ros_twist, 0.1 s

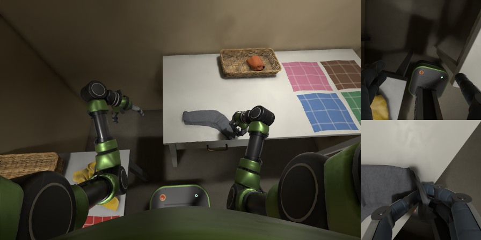R 440 -330 850, -9 -6 -99, -77 -63 11, 0, tips 0 -6 143, 12 10 145, -12 8 145. L 507 238 948, 0 0 -100, 17 -98 0, 116, tips 0 67 145, 12 -66 147, -12 -66 147. Base. Head -3 62. Camera 97 -4 1663, 47 -2 -88, -5 -100 0

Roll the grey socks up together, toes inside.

right_twist: {linear: {x: 0.030, y: 0.014, z: -0.004}, angular: {x: -0.36, y: 0.44, z: 0.01}}
right_gripper: {position: 0.000}
right_thumb: {thumb_x: 0.000, thumb_y: 0.000, thumb_z: 0.000}
right_index: {index_x: 0.000, index_y: 0.000, index_z: 0.000}
right_middle: {middle_x: 0.000, middle_y: 0.000, middle_z: 0.000}
left_twist: {linear: {x: 0.000, y: 0.000, z: 0.000}, angular: {x: 0.00, y: 0.00, z: 0.00}}
left_gripper: {position: 0.116}
left_thumb: {thumb_x: 0.000, thumb_y: 0.000, thumb_z: 0.000}
left_index: {index_x: 0.000, index_y: 0.000, index_z: 0.000}
left_middle: {middle_x: 0.000, middle_y: 0.000, middle_z: 0.000}
cmd_vel: {linear: {x: 0.000, y: 0.000}, angular: {z: 0.00}}
head: {pan: 0.00, tilt: 0.00}
